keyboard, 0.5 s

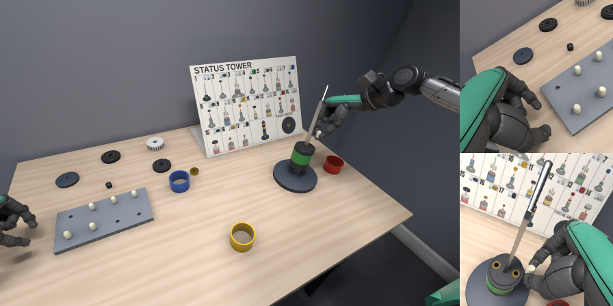R 274 331 500, -27 96 -11, -37 0 93, 1, tips 15 34 125, 16 56 126, 7 44 64, -10 42 58, -21 42 53. L -388 432 231, 28 96 8, 28 0 -96, 13, tips 15 -27 125, 16 -67 126, 6 -43 74, -10 -40 66, -22 -39 60. Base. Head -21 31. Camera 1259, 4 65 76, 100 -6 0

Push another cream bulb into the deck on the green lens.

R> a1 f1 x1
